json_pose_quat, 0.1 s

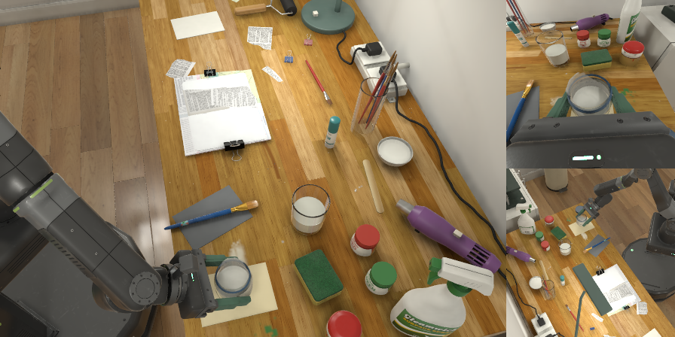R 159 -598 70, 64 -56 -53, -65 -76 1, 71. Camera -77 -783 871, 48 30 -82, 53 -85 0
{"arm": {"position": [0.159, -0.598, 0.070], "rotation": [0.173, 0.823, -0.301, 0.450], "gripper": 0.071}}

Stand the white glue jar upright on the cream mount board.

{"arm": {"position": [0.159, -0.597, 0.046], "rotation": [0.168, 0.821, -0.304, 0.453], "gripper": 0.061}}
